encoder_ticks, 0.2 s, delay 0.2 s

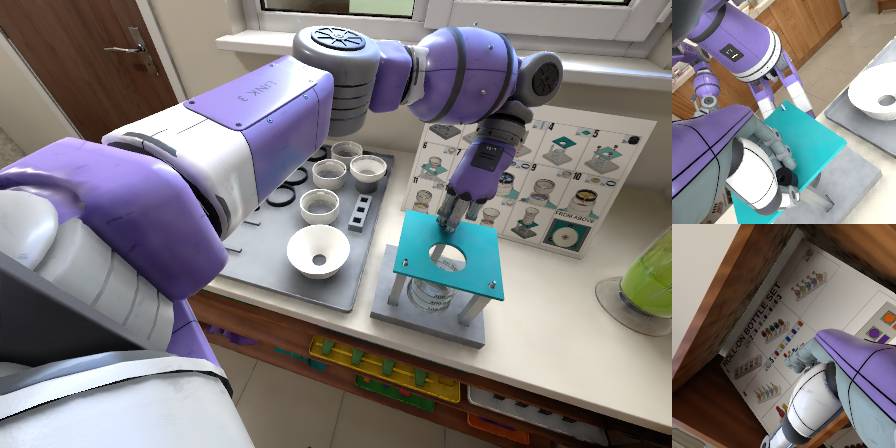R joints -38 16 4 130 66 41 43, 264 -315 94, 98 21 0, 21 -98 0, 96, tips 15 -12 123, 21 106 124, 4 106 125, -13 107 122. L joints 121 28 -100 58 124 -109 -131, 519 185 166, 0 -1 -100, 96 29 -1, 19, tips 14 -28 124, 23 -60 125, 6 -63 126, -10 -43 56. Torso joints 399. Base. Head 50 46. Camera 149 61 499, 45 53 -72, 76 -65 0
1619,2225,2099,3525,2801,2513,2539,96,15,-12,123,21,106,124,4,106,125,-13,107,122,3429,2372,906,2710,3464,805,555,19,14,-28,124,23,-60,125,6,-63,126,-10,-43,56,399,0,0,2048,2614,2575

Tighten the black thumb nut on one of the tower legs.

1618,2225,2099,3525,2801,2514,2539,96,15,-12,123,21,106,124,4,106,125,-13,107,122,3439,2382,887,2717,3491,831,588,19,14,-27,124,23,-61,125,6,-64,126,-10,-43,55,399,0,0,2048,2614,2575
